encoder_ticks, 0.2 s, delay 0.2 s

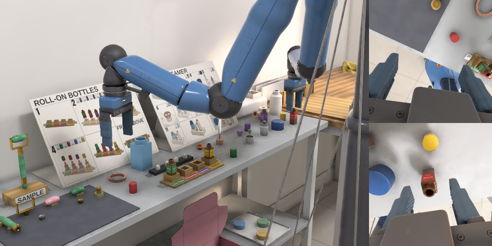R joints 67 14 79 0 -93 -48, 255 -623 78, 0 0 -100, -32 -95 0, 56. L joints 12 18 97 0 -115 -12, 522 309 207, 0 0 -100, 0 -100 0, 94. Torso joints 818. Base. Camera -252 1427 681, 43 -85 -31, -90 -45 -1
2807,2208,2951,2047,987,1502,56,2184,2255,3150,2048,739,1912,94,818,0,0,2048

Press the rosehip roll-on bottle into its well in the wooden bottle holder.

2806,2204,2935,2047,1007,1502,56,2184,2255,3149,2048,739,1912,94,818,0,0,2048
